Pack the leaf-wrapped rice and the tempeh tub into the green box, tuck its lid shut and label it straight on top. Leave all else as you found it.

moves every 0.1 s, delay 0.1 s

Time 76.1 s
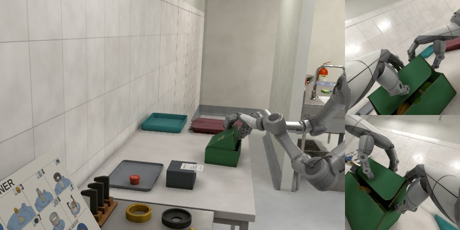C513 R579627705432565467438424478054t512510633i525581635m507580635r489581631e710627754 L581623683451578539561563452052t513483634i525415635m507415636r489415631e644629572

hold
Rt499494500
Rt498489500
Rt498485500
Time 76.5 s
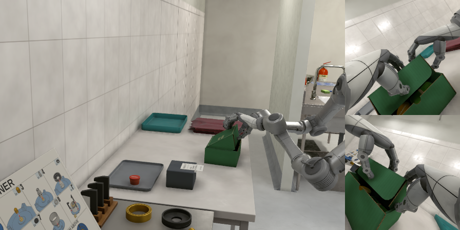C513 R579627705432565467438424478054t512510633i525580635m507580635r489581631e710627754 L581622683451578539561563452052t513483634i525415635m507415636r489415631e644629572

Rt497484499 L501502499501501501500
Rt497482498 L502504499502501502500
Rt497482498 L503507498503500503500
Rt498487498 L505509498503500504500t500499501
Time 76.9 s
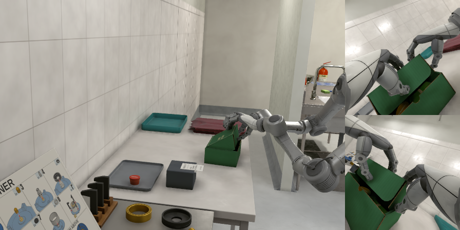C513 R579626705432565467439424478056t511508635i525580635m507580635r489581631e710627755 L581624683449576541559565453052t513483634i525415635m507415636r489415631e646631571

Rt499491499 L506510498503500503500
Rt499496499 L506510498i500501501
Rt500497499 L505506498497500496500
L504503498492500491500
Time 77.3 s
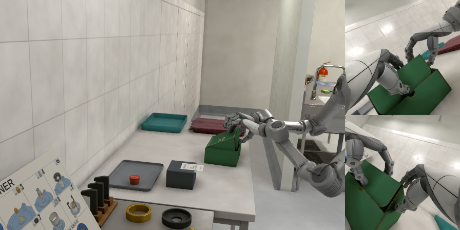C513 R579626705432565467438424478054t512510634i525580635m507580635r489581631e710627755 L583628683448574542558567454053t513483635i525414636m507415636r489415631e651634570

L504503498489500487500i500503500
L505504498488500485500t500499499e474477504
R501497501 L505505498489501486500t500500499i500503499
R502492505 L505506499489501487500
